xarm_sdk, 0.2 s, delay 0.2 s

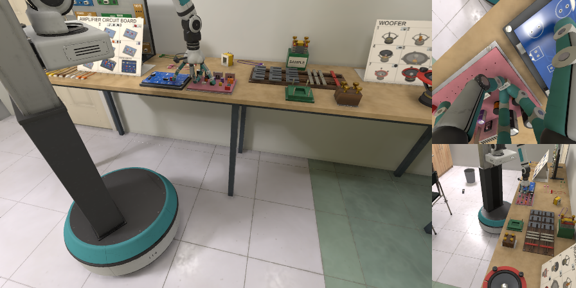R 540 -41 812, 0 0 -100, 82 57 0, 9, tips 0 -12 147, 104 -34 136, 7 11 146, -7 11 147, -104 -34 136. Base. Camera -81 -889 1239, 52 58 -63, 74 -67 -1
arm.set_servo_cartesian([539.7, -41.0, 812.3, -179.9, 0.0, 124.4])
arm.set_gripper_position(49)
arm.move_thumb(0.0, -11.9, 147.2)
arm.move_index(103.9, -33.6, 136.2)
arm.move_middle(7.3, 10.5, 146.5)
arm.move_ring(-7.3, 10.6, 146.9)
arm.move_little(-104.3, -33.9, 136.0)
base.move(0.0, 0.0, 0.0)

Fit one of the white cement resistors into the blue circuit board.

arm.set_servo_cartesian([534.2, -28.0, 838.6, -179.9, 0.1, 124.4])
arm.set_gripper_position(0)
arm.move_thumb(0.0, -6.3, 144.0)
arm.move_index(97.7, -31.6, 140.2)
arm.move_middle(5.4, 6.5, 144.5)
arm.move_ring(-4.7, 6.7, 144.7)
arm.move_little(-98.3, -31.9, 140.0)
